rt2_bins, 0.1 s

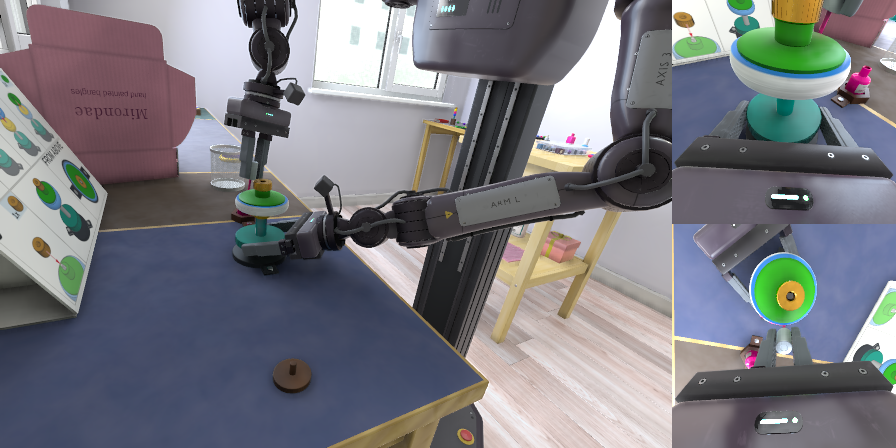R 439 -178 990, 18 10 -98, 96 19 20, 18. L 442 -126 877, 60 -74 -31, -78 -63 0, 90. Base. Camera 720 385 1173, -61 -68 -40, -77 62 12

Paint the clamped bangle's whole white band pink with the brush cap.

0 126 128 128 126 125 128 226 128 128 128 128 128 128 61 128 128 128
